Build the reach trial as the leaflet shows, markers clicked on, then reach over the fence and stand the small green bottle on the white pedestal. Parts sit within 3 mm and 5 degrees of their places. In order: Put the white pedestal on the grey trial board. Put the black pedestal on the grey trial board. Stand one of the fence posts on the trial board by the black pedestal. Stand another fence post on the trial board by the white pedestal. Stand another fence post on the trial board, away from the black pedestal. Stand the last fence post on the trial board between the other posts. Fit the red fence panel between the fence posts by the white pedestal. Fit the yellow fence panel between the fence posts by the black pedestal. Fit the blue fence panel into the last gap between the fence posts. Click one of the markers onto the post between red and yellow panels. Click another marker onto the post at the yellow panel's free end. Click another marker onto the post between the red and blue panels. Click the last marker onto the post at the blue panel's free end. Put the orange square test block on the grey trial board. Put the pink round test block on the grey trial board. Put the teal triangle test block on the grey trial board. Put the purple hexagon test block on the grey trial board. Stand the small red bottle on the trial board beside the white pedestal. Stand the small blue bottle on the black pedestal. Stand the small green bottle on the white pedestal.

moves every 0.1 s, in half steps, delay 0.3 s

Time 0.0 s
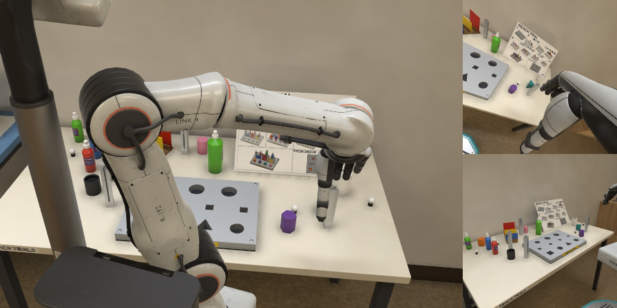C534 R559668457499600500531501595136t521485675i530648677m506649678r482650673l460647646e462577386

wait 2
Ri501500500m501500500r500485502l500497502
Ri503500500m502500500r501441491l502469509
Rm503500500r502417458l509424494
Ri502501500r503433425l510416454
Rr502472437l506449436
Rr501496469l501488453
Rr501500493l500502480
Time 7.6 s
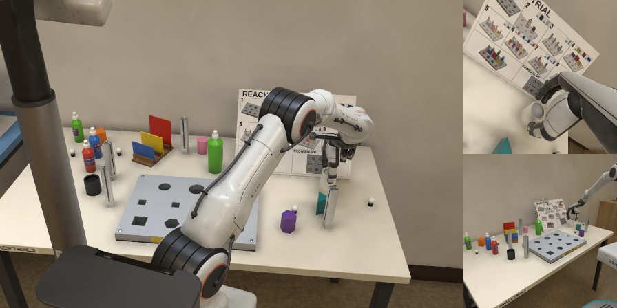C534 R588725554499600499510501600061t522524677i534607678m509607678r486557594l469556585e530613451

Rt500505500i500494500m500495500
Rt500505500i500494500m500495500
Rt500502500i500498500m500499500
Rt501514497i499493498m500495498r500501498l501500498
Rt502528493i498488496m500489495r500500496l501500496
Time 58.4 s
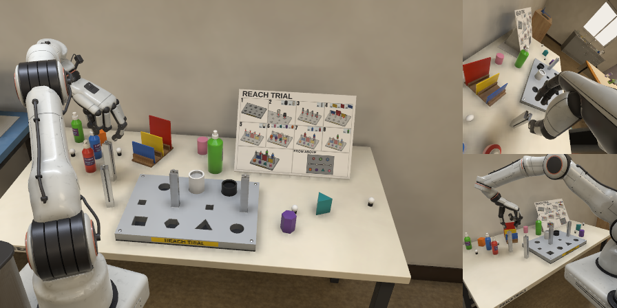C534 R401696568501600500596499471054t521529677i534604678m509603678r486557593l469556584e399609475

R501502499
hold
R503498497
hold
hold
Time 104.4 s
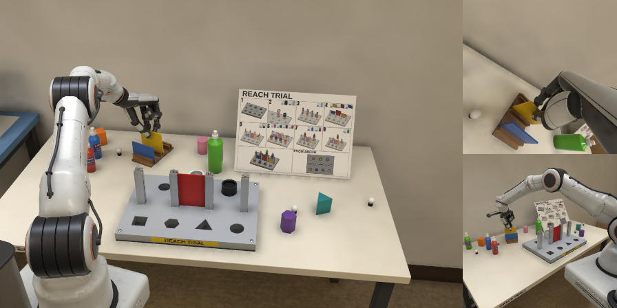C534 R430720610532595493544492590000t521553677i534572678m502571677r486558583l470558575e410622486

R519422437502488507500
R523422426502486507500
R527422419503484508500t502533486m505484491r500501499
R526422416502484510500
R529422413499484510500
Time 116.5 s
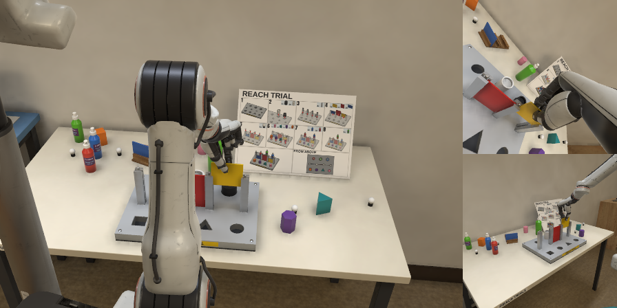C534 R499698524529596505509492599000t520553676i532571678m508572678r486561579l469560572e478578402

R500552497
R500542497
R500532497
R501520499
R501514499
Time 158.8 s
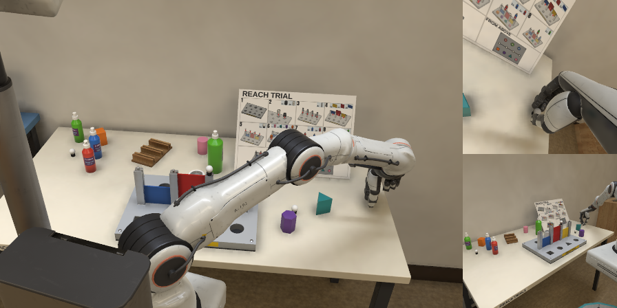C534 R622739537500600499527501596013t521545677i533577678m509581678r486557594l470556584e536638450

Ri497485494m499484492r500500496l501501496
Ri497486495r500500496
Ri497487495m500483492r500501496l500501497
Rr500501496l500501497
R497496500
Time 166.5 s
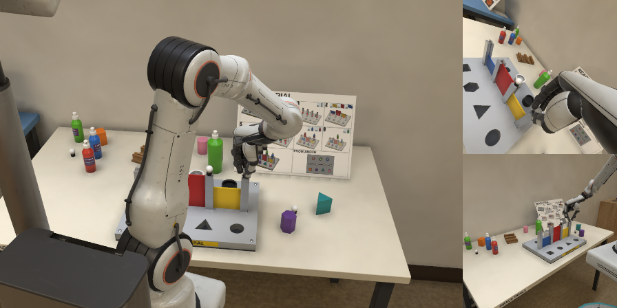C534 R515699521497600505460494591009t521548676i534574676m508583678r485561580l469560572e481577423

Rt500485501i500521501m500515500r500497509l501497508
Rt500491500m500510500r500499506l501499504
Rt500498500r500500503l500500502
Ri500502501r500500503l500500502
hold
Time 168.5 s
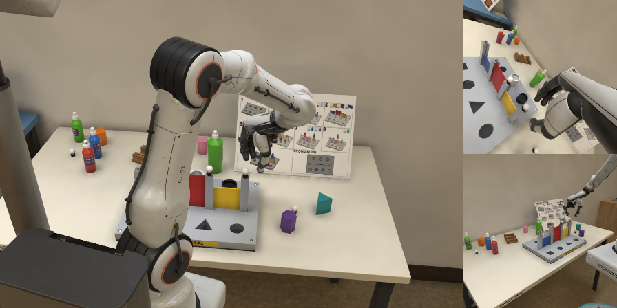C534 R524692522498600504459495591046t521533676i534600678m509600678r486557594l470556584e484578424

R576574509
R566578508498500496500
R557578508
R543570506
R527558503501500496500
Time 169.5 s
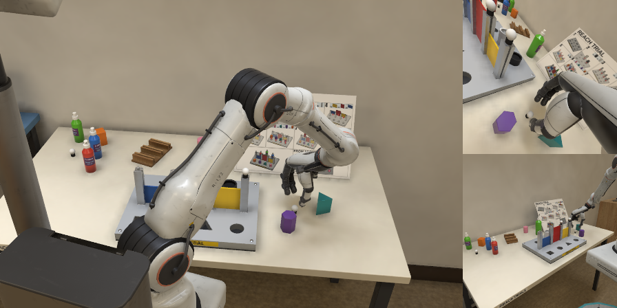C534 R557729526499600499458500591046t521533676i534600678m509600678r486557594l470556584e514601445

R499500499
hold
hold
hold
R496510499500502500500t500502500i500495499m500497500
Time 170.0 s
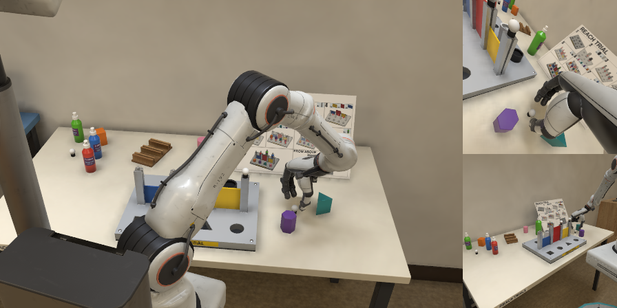C534 R557732526500600500458500591046t521533676i534600678m509600678r486557594l470556584e514602446

R496522499t500504500i500494499m500496500
R496526499i500495500m500496500
R499522499t500503500i500497500m500496500
R499518499t500503500i500496500m500496500
R499512499i500496500m500496500
R500504500t500503500i500496500m500496500
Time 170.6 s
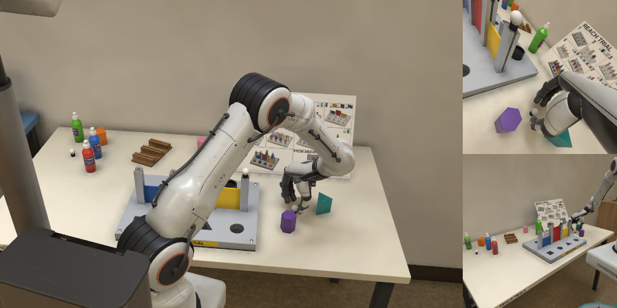C534 R557736526500600500459500591037t521537676i534594678m509596678r486557594l470556584e515604447

Rt500503500i500496500m500496500
R499498499t500503500i500496500m500496500
Rt500503500i500496500m500496500
Rt500504500i500496500m500495500
Ri500496500m500495500
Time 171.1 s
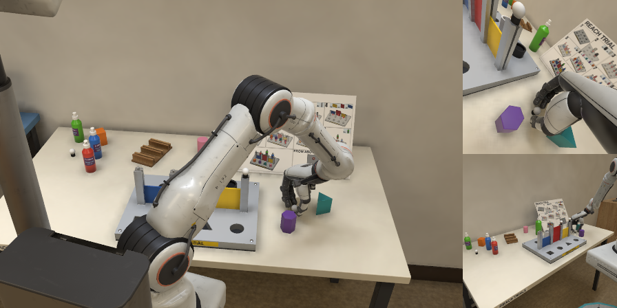C534 R557739526500600500459500591026t522541676i534587678m509590678r486557594l470556584e516605448

Rt499504500i500495500m500495500
Rt499504500i500495500m500495500
Rt500504500i499495500m500495500
Rt501505499i499498499m500498499
Rt502518494i498493497m499493496r500500496l500500497
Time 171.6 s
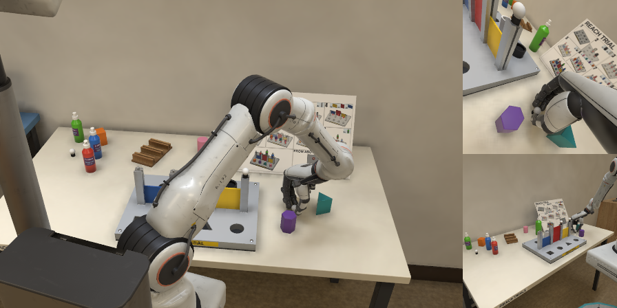C534 R556739526500600500459500591015t521546676i534581678m509582678r486557594l470556584e516605448

Rt503531489i497487495m499487493l501500496
Rt503533487i497484493m499485492r500500496
Ri496483493m499484492r500500496l501501496
Rt503532488i496483493m499483492r500500496
Rr500501496l500501497
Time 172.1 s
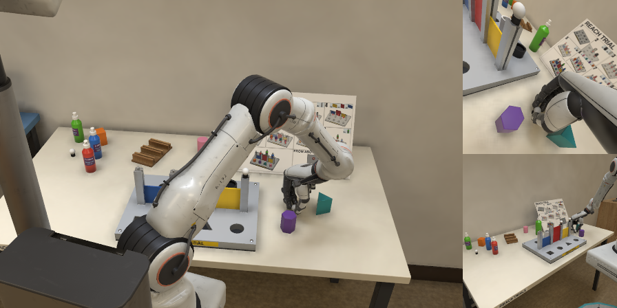C534 R556739526500600500459500591009t521549676i534579678m509581678r486557590l470556581e516605448

R499496499r500501496l500501497
R499486499
R494470500r499501496l500501497
R478452510
R457440521500498500500
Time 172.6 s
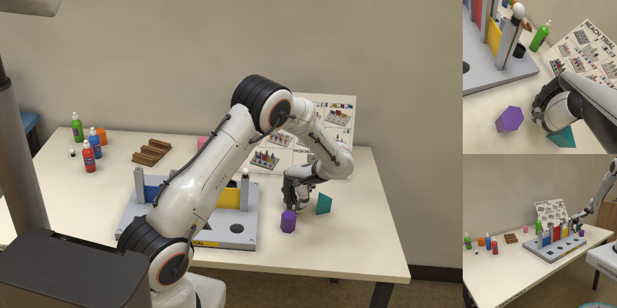C534 R556738526500600500459500591008t521550676i534578678m508580678r486558584l470557576e516605448

R437434535r500502498l500501498
R421438540500496500500
R412442542500494500500
R410446540500494500500
R406448536500494500500
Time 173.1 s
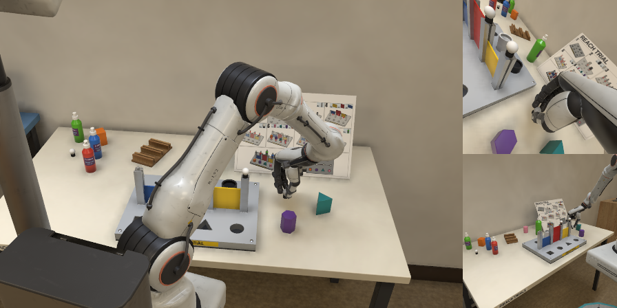C534 R546725532500600500458500591008t521550676i534578678m508580678r486560580l469559573e509598446

R403452531500494503500
R402454522500494503500
R400454516501494501500
R396454506501494501500
R395456495501494501500
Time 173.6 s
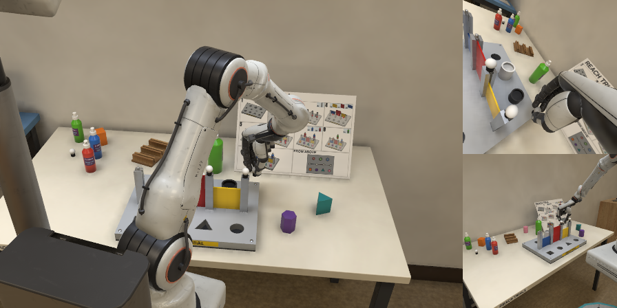C534 R521711542501600500453500588008t521550676i534579678m508580678r486560580l469559572e494589444

R399460484499494501500
R399460474499494501500
R400462467500492503500
R401462460
R404466454500494503500
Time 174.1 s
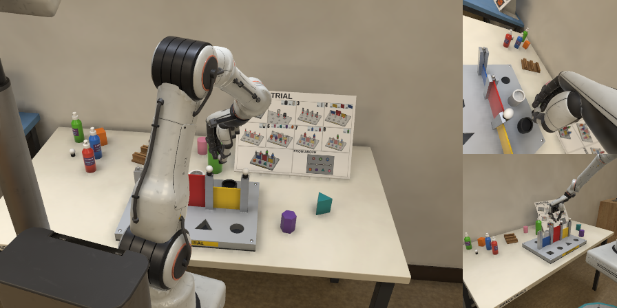C534 R494700542501600500449501586008t521550676i534578678m508580678r486560580l469559572e480581436

R407470451
R421480456499496501500
R437490462
R460506475
R482516487
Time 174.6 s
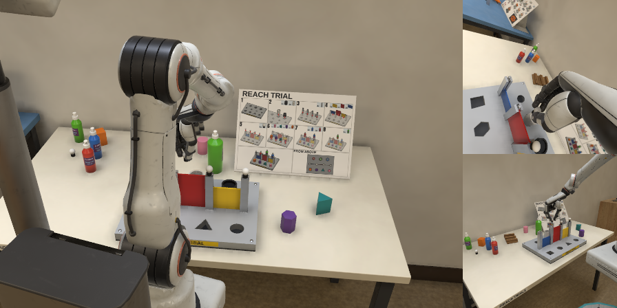C534 R466691530501600501444500583008t521550676i534578678m508580678r486560580l469559572e468575417

R496518496
R501514499
R501508499
hold
R501498499
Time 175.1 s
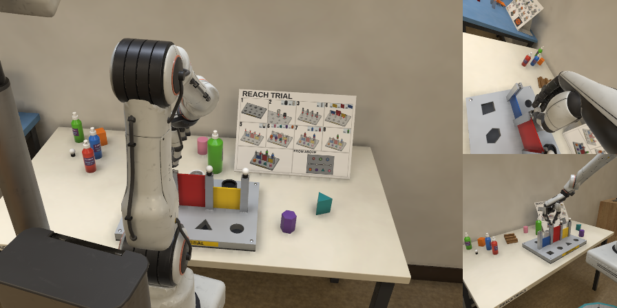C534 R460694527501600500444501583008t521550676i534578678m508580678r486560580l469559572e467575415

hold
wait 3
R503502497503500503500
R505506497506500505500
R505508497
R503510497
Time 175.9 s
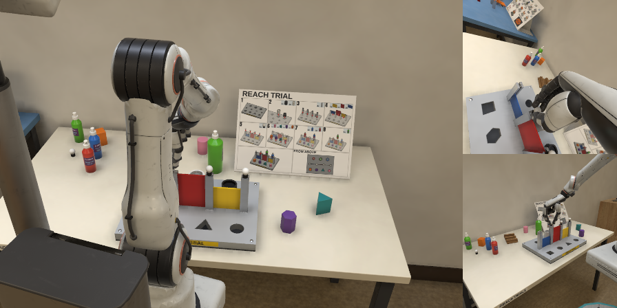C534 R460694527500600500444500583008t521550676i534578678m508580678r486560580l469559572e467575416

R501512499
R501512499
R501510499
R501510499
R500510497
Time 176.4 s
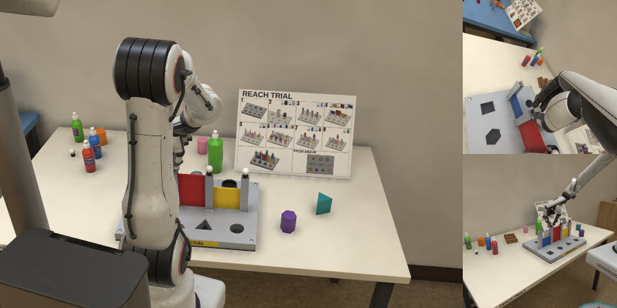C534 R461697526498600503444497583008t521550676i534578678m508580678r486560580l469559572e468575417

R500510497
R500510497
hold
hold
R500500500500500500500
hold
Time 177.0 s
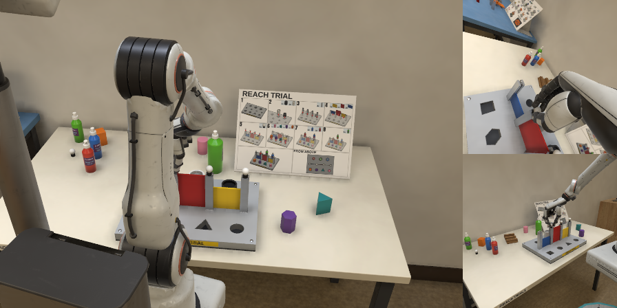C534 R461699527498600503444497583008t521550676i534578678m508580678r486560580l469559572e468575418

hold
R501500499
R501498499
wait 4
R500502497t501516495i498492497m500491496
R500508497t500499500i500499500m500499500
R500510497i500501500m500501500
Rt500499500i500502500m500502500
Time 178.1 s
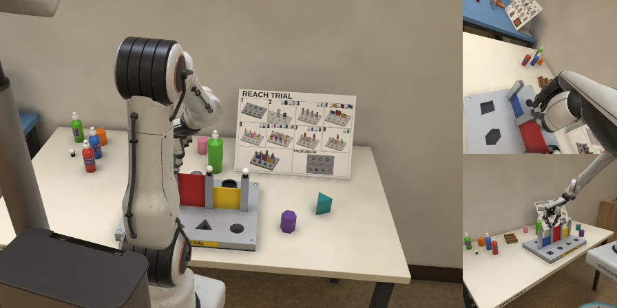C534 R461699527498600503444497583009t521550676i534579678m508580678r486560580l469559572e468575418

R501510496t500499500i500503500m500503500
Rt500499500i500503500m500503500
Rt500493500i500511500m500510500r500500504l501498505
Rt500487500i500516500m500515500r500498505l500498505
Rt500488500i500515500m500514500r500496506l501498508
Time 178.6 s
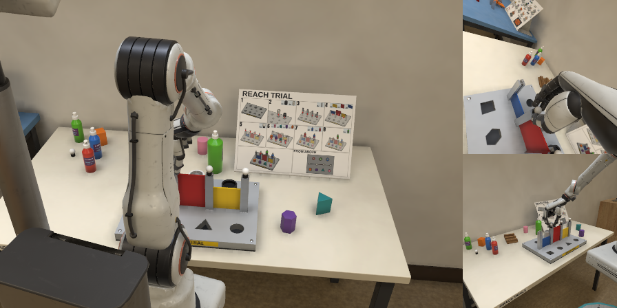C534 R460700526498600503444497583015t521546676i534582678m508584678r486560580l469559572e468575418

Rr500498507
Rr500499506l500500504
Rr500501505l500500502
Rr500500503l500500502
Rr500500503
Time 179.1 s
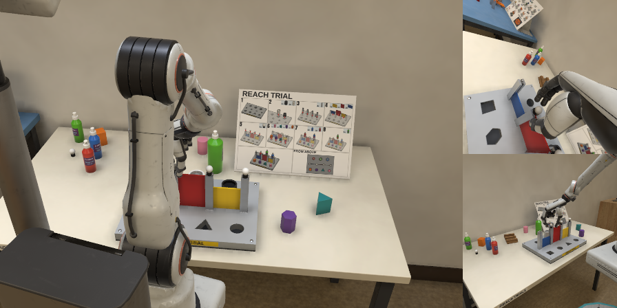C534 R460700526498600503444497583046t521533676i534600678m508600678r486557589l470556581e468575418

Rl501499502
hold
R501492499
R501482499
R501474499
R501472499
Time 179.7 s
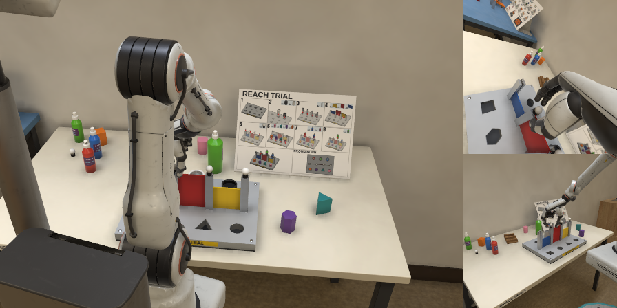C534 R460700526498600503444497583047t521532676i534600678m508600678r486557594l470556584e468575418

R497470506
R488464519
R477466538
R465468560
R459476576499500499500
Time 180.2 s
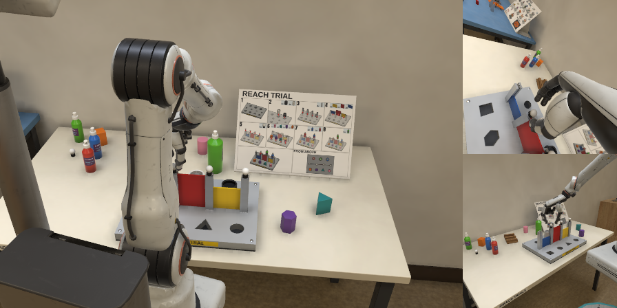C534 R460693528498600503444497583047t521532676i534600678m508600678r486557594l470556584e467575415

R456480582
R458490577
R461500567
R473512548
R486518528
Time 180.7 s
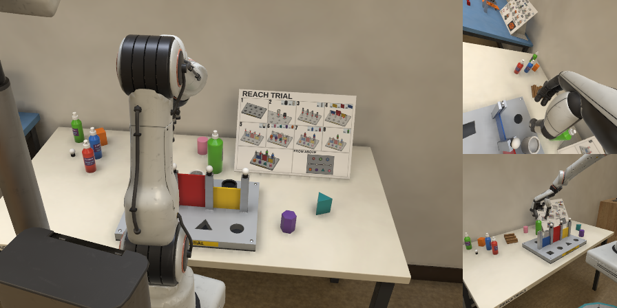C534 R450687546499600501444499583047t521532676i534600678m508601678r486557594l470556584e467577426

R496516507501500501500
R500508500
hold
hold
hold
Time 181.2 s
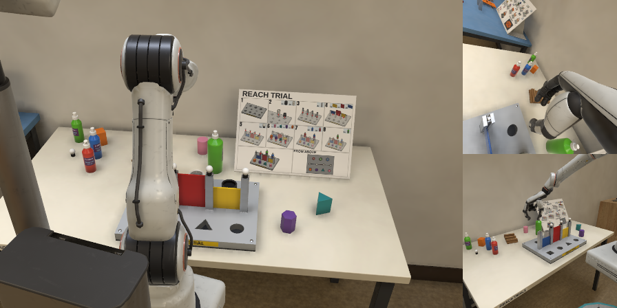C534 R445690555499600500444499583047t521532676i534600678m508601678r486557594l470556584e466580437

hold
hold
R503496497
hold
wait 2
B500503500
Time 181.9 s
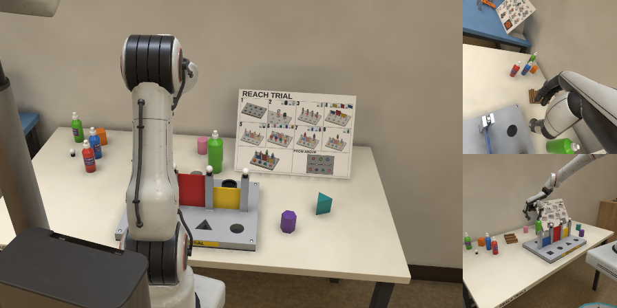C534 R445690556499600501444499583047t521532676i534600678m508601678r486557594l470556584e466580437

B500511500
B499522500
B499533500
B498543500
B498552500
B498559500
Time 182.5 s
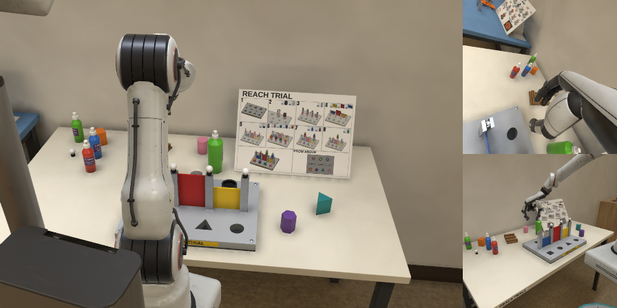C534 R441690557499600501444498583047t521532676i534600678m508601678r486557594l470556584e462580438

B498564500
B497565500
B497565500
B498565499
B498560500
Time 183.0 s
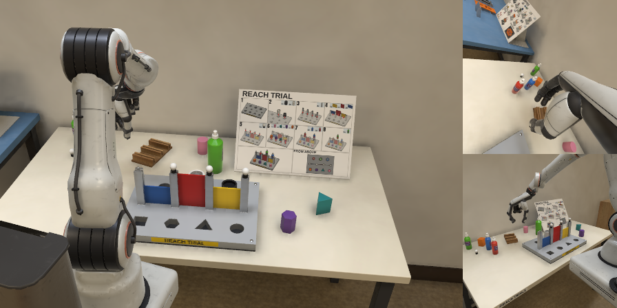C534 R413690565499600501444498583047t521532676i534600678m508601678r486557594l470556584e434580446

B498553500
B498545500
B499536500
B499525500
B499513500
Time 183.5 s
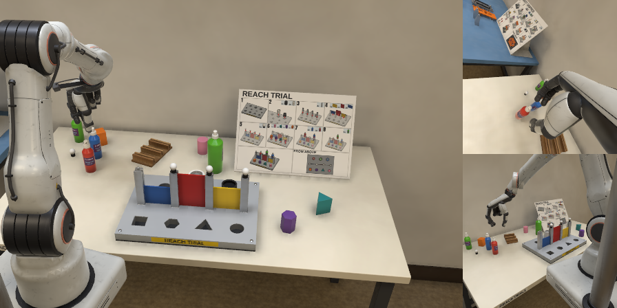C534 R381690574499600501444499583047t521532676i534600678m508601678r486557594l470556584e402580455

hold
hold
hold
hold
R493512510
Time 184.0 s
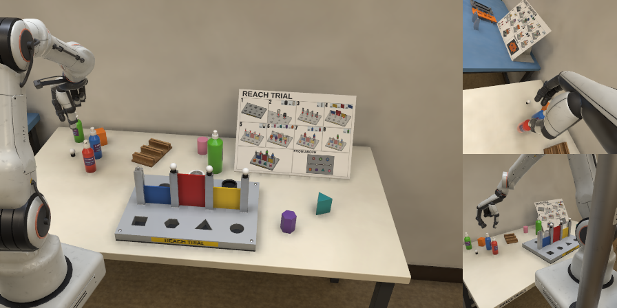C534 R370690577499600501444499583047t521532676i534600678m508601678r486557594l470556584e391580458

R487530526
R477554544
R469568556500500500500
R464576562
R464576564
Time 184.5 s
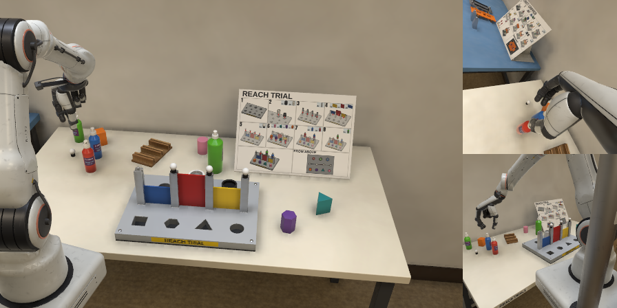C534 R369693580499600501444499583047t521532676i534600678m508601678r486557594l470556584e391582462

R464576564503500500500
R468574560503500500500
R473564548
R479554535
R488538522
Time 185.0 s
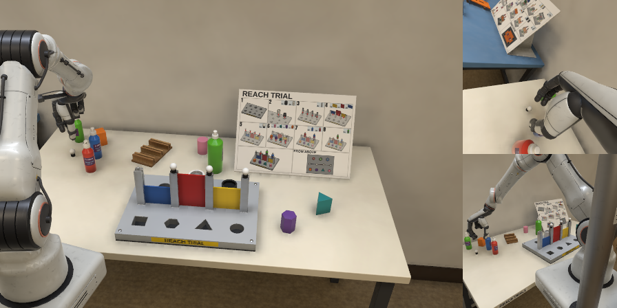C534 R359716598500600499443501582047t521532676i534600678m508601678r486557594l470556584e386600487

R493528510
R497518503
R499510501
R501504499
hold
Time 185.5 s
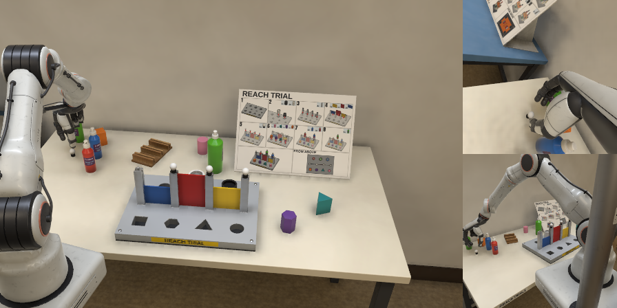C534 R355728605500600499443501582047t521532676i534600678m508601678r486557594l470556584e385607494

hold
R501498499
hold
hold
hold
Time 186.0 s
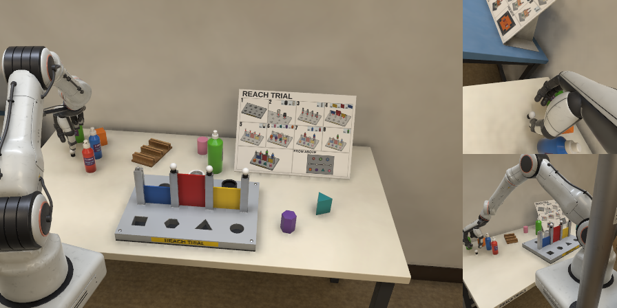C534 R355730606500600500444500583047t521532676i534600678m508601678r486557594l470556584e385608495

R504506498t501504500i500496500m500495500
R506518500
R506528500t500504500i500496500m500495500
R504528501500500500500t500503500i500496500m501495500
R503524500t500503500i500496500m501495500
R501518499t500503500i500496500m500495500
R503512497t500503500i500496500m500495500
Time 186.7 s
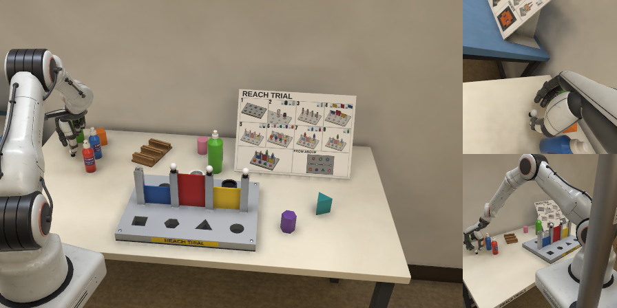C534 R355735606500600500444500583037t521537676i534596678m508595678r486557594l470556584e385610496

R501508496t500504500i500496500m500495500
Rt500504500i500495500m500495500
Rt500504500i500495500m500495500
Rt500504500i500495500m500495500
R501498499t500504500i500495500m500495500
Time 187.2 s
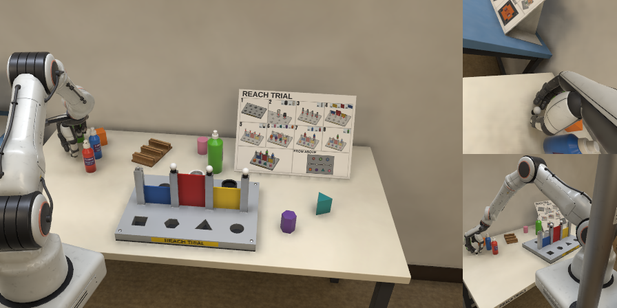C534 R356739606500600500444500583023t522542676i534588678m509586678r486557594l470556584e385613498

Rt500504500i500495500m500495500
R501498499t499499500i500495500m500500499
Ri500497500m500501499
Rt501514496i498495498m499493497r500500498l500500499
Rt503526492i497491496m499488495r500500496l501500496
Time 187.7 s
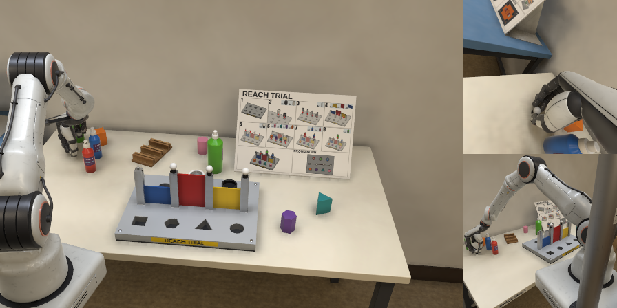C534 R356739606500600500444500583014t522545677i534581678m509581679r486557594l470556584e385613498

Rt503523493i498492496m499489496r500500496
Rt503524492i498489496m499488495r500500496l501501496
Rt502524492r500500496l501501496
Rr500500496
Rr500501496l500501497
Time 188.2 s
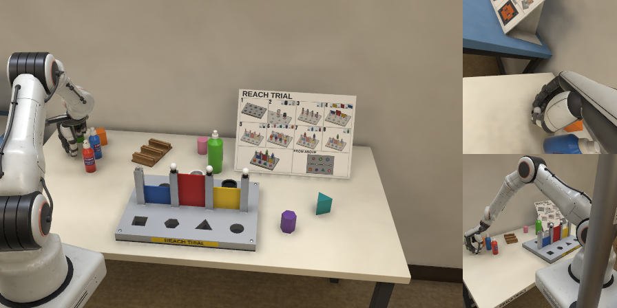C534 R356739606500600500444500583011t522548676i534580678m509579678r486557590l470556581e385613498

R501496499r499501496l500501497
R501486499
R503470497r499501497l500501497
R505444494
R509424490500502500500r500502498l500501498
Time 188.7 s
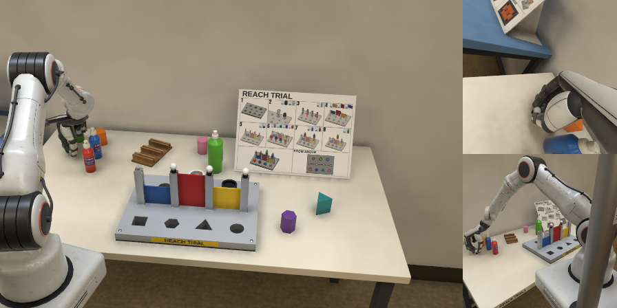C534 R356739606500600500444500583010t522548676i534580678m508579678r486557584l470558575e385613498

R520410480500504500500t502525491m500488494r500502498l500501499
R531404469499506501500t502528490i497487495m500486494
R543408458497508500500t503531488i497485494m499485492r500502499
R551416449499508499500t503533488i497484494m499484492
R559428440499510499500
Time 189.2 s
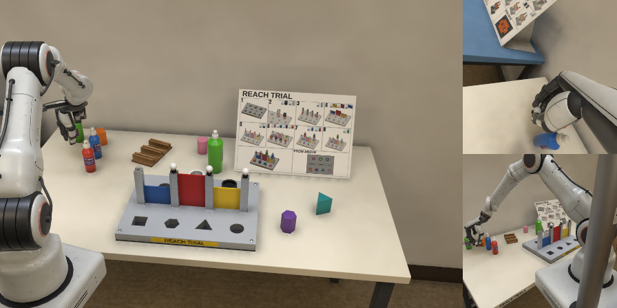C534 R359722603500600501445499584010t522548676i534580678m509579678r486559580l469559572e386604491

R563436436497510500500m499484492
R570446431497508500500
R571454429496508499500
R574460426496510499500
R575466425497508497500
